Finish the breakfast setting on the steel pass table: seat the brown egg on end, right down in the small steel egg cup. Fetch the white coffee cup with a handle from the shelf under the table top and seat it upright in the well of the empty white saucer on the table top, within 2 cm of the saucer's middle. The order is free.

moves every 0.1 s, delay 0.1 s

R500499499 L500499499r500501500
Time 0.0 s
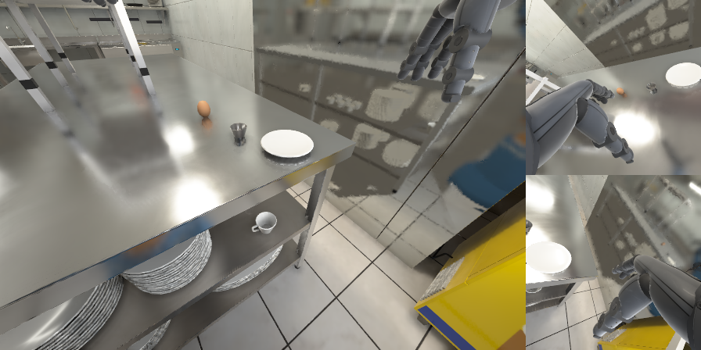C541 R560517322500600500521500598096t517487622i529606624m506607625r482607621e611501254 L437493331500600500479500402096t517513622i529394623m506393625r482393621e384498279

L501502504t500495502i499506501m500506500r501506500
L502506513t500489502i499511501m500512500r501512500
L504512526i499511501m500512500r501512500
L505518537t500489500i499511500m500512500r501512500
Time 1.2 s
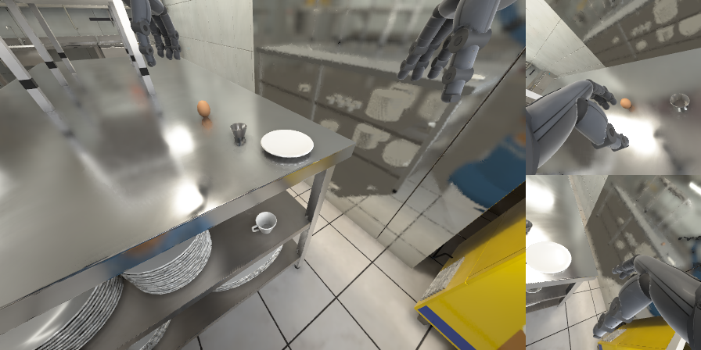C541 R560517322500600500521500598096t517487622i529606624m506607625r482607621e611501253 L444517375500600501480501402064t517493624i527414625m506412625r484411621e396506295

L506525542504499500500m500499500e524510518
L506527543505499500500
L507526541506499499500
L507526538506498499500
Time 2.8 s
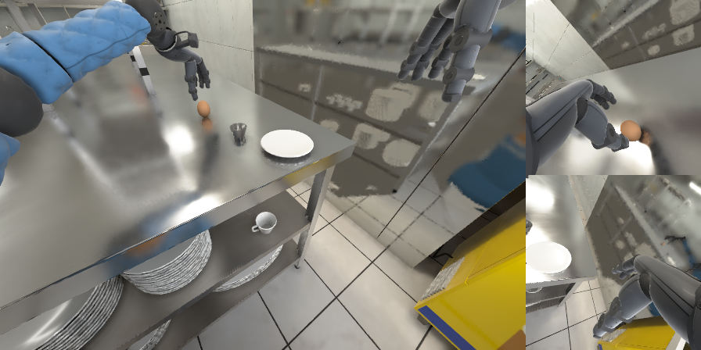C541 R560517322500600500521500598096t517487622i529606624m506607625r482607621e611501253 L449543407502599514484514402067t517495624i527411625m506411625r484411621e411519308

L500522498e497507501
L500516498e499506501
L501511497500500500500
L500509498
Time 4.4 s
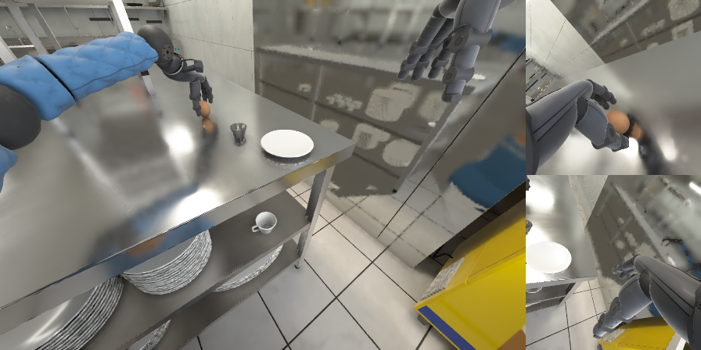C541 R560517322500600500521500598096t517487622i529606624m506607625r482607621e611501253 L450556407502599514484514402067t517495624i527411625m506411625r484411621e407524308

Lt500491500i499511500m500512500r501512500
Lt500491500i499512500m500512500r501512500
Lt500491500i499511500m500510500r501511500
Lt500491500i499506500m500505500r500505500
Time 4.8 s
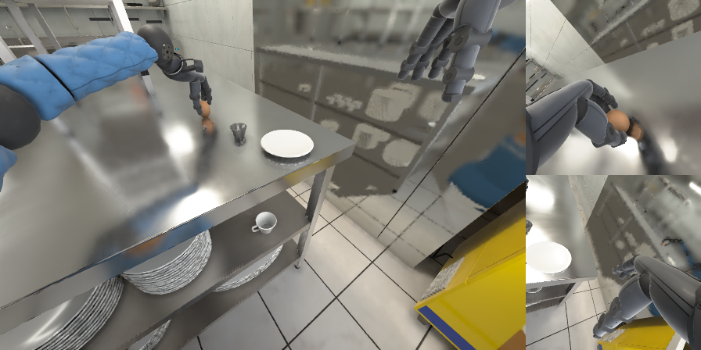C541 R560517322500600500521500598096t517487622i529606624m506607625r482607621e611501253 L449555407502599514484514402044t517486624i526424625m506425625r485425621e407524308

Lt500498500i500501500m500501500r500505500
Lt500498499i500502499m500501499r500504500
Lt500495498i500505499m500502499
hold
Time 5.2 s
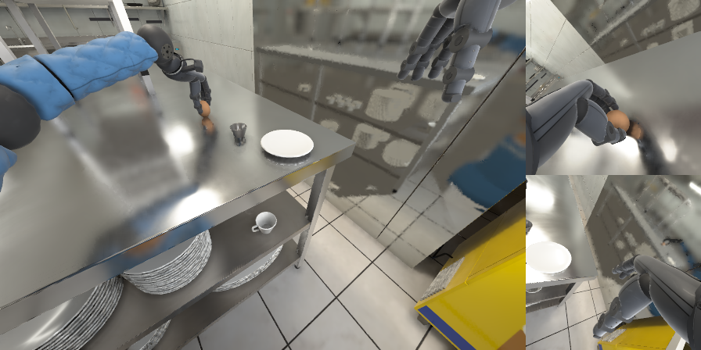C541 R560517322500600500521500598096t517487622i529606624m506607625r482607621e611501253 L449555407502599514484514402037t517482624i526429625m506429625r486433621e407524308

Lt501491498i499506499m500504499r500503500
L500496498t501492499
L501488497t501494500i500504500m500504500
L505477494r500501500
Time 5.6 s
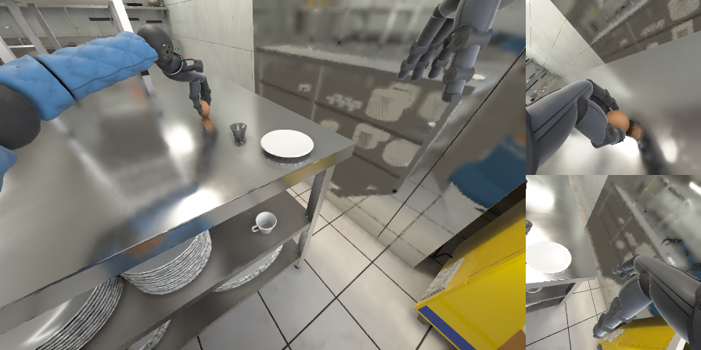C541 R560517322500600500521500598096t517487622i529606624m506607625r482607621e611501253 L449556407502599514484514402035t517482623i526430625m506430624r486436621e407524308

L514469485i500504499
L522466476t501493499i500505499m500504499r500502500
L529471469t501492499e502483496
L534479464t501491499i500505499e501484495
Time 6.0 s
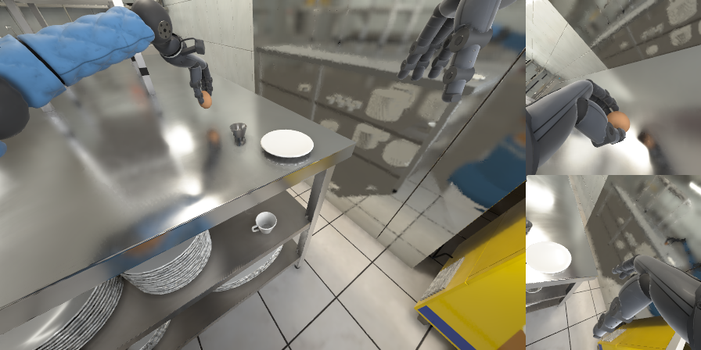C541 R560517322500600500521500598096t517487622i529606624m506607625r482607621e611501253 L454546402502599514484514402034t517482624i525431625m506431625r486437621e407519306

L536486462t501490499i500506499m500504499e503487497
L537490461e505490498
L537494462e508492500
L534497465t501491499e511493502
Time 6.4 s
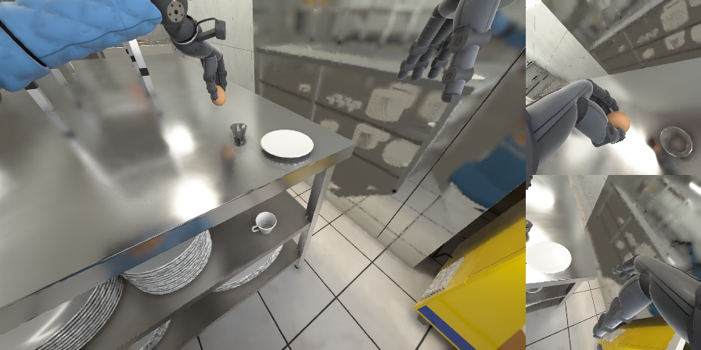C541 R560517322500600500521500598096t517487622i529606624m506607625r482607621e611501253 L470538385502599514485514402033t517481624i525432625m506431625r486439621e407512304

L526498473e509494501
L517498481
L507499490
L502499497
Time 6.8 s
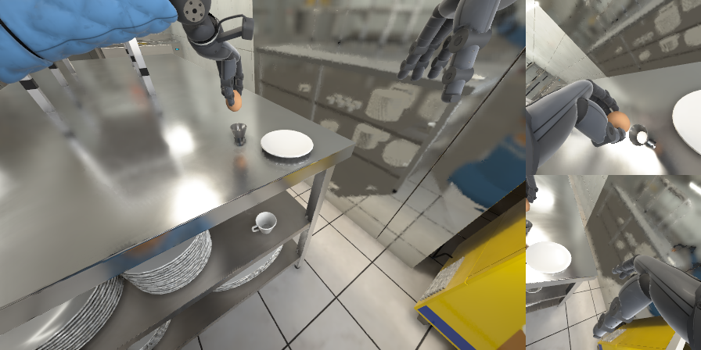C541 R560517322500600500521500598096t517487622i529606624m506607625r482607621e611501254 L482537373502599514485514402033t517482624i525432625m506432625r486439621e409509304

hold
hold
L501506499
L502515499
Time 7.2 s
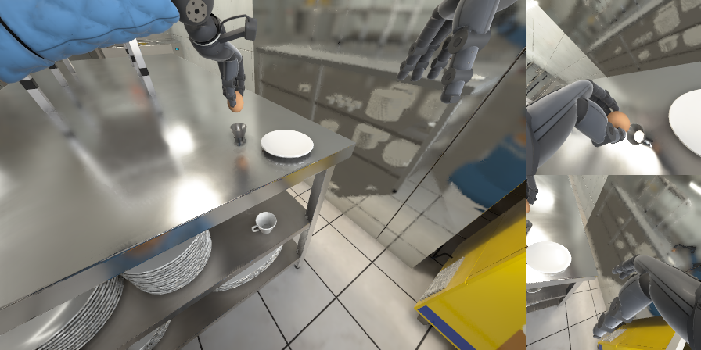C541 R560517322500600500521500598096t517487622i529606624m506607625r482607621e611501253 L482537373502599514484514402033t517482624i525432625m506432625r486439621e409509304

L501523500
L500524499
L500520499
L500514499
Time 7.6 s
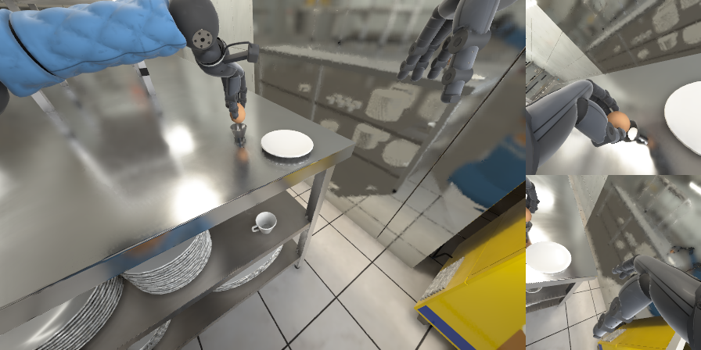C541 R560517322500600500521500598096t517487622i529606624m506607625r482607621e611501253 L483545373502599514484514402033t517482624i525432625m506432625r486439621e408513305

L500510499
L500507499
L500503498
hold
